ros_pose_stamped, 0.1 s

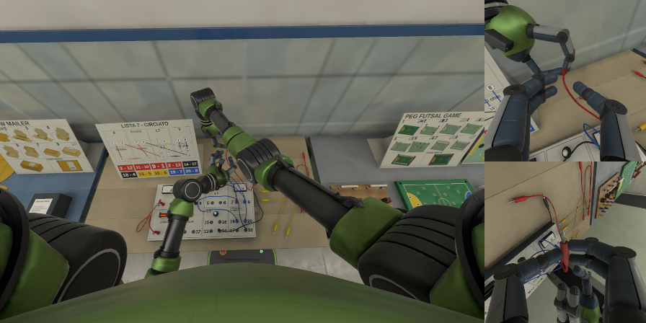R 537 54 203, -41 -63 -66, -8 -70 71, 6, tips 0 -12 129, 12 11 130, -12 11 130. L 475 71 227, 90 -18 -40, -30 -91 -27, 23, tips 0 21 146, 12 -20 147, -12 -19 147. Base. Head 0 62. Camera 96 1 905, 47 0 -88, 0 -100 0
right_pose: {position: {x: 0.5368, y: 0.0536, z: 0.2025}, orientation: {x: 0.904, y: -0.115, z: -0.177, w: 0.371}}
right_gripper: {position: 0.0062}
right_thumb: {thumb_x: 0.0000, thumb_y: -0.0120, thumb_z: 0.1287}
right_index: {index_x: 0.0115, index_y: 0.0114, index_z: 0.1301}
right_middle: {middle_x: -0.0115, middle_y: 0.0114, middle_z: 0.1301}
left_pose: {position: {x: 0.4750, y: 0.0713, z: 0.2271}, orientation: {x: -0.809, y: 0.207, z: -0.549, w: 0.029}}
left_gripper: {position: 0.0230}
left_thumb: {thumb_x: 0.0000, thumb_y: 0.0206, thumb_z: 0.1455}
left_index: {index_x: 0.0115, index_y: -0.0197, index_z: 0.1468}
left_middle: {middle_x: -0.0115, middle_y: -0.0194, middle_z: 0.1469}
base: {forward: 0.0000, left: 0.0000, turn_left: 0.000}
head: {pan: 0.000, tilt: 1.082}

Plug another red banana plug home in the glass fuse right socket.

right_pose: {position: {x: 0.5369, y: 0.0541, z: 0.2023}, orientation: {x: 0.905, y: -0.115, z: -0.177, w: 0.370}}
right_gripper: {position: 0.0000}
right_thumb: {thumb_x: 0.0000, thumb_y: -0.0066, thumb_z: 0.1259}
right_index: {index_x: 0.0115, index_y: 0.0076, index_z: 0.1286}
right_middle: {middle_x: -0.0115, middle_y: 0.0075, middle_z: 0.1285}
left_pose: {position: {x: 0.4878, y: 0.0761, z: 0.2169}, orientation: {x: -0.841, y: 0.143, z: -0.521, w: 0.001}}
left_gripper: {position: 0.0231}
left_index: {index_x: 0.0115, index_y: -0.0198, index_z: 0.1467}
left_middle: {middle_x: -0.0115, middle_y: -0.0195, middle_z: 0.1469}
